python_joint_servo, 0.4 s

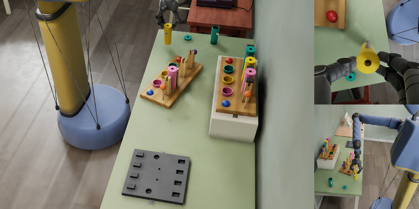R joints 90 12 -113 116 -69 -10 24, 540 70 168, 0 0 -100, -98 20 0, 36, tips 0 -29 176, 15 31 178, -15 29 178. Torso joints 872. Base. Camera 999 -1730 1353, -20 68 -70, 96 28 1
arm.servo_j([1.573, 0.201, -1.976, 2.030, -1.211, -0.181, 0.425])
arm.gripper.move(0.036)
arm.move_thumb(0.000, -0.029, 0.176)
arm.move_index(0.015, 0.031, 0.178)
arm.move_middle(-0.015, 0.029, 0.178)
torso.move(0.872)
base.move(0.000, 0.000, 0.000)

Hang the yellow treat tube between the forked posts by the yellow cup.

arm.servo_j([1.663, 0.362, -1.939, 2.104, -1.232, -0.101, 0.354])
arm.gripper.move(0.021)
arm.move_thumb(0.000, -0.002, 0.165)
arm.move_index(0.015, 0.007, 0.170)
arm.move_middle(-0.015, 0.008, 0.171)
